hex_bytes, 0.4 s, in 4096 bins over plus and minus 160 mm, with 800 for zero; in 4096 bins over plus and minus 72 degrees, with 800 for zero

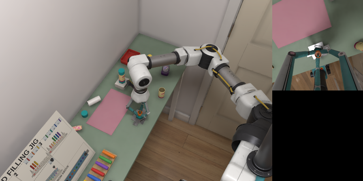R 23 1121 683, 0 100 0, 98 0 19, 19, tips 0 -15 198, 15 8 199, -14 8 199. Base. Camera 1161, 0 81 59, 100 0 0

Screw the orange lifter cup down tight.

8047FE80D80A7FDD46F9F8008008007F480E800800800800800800800
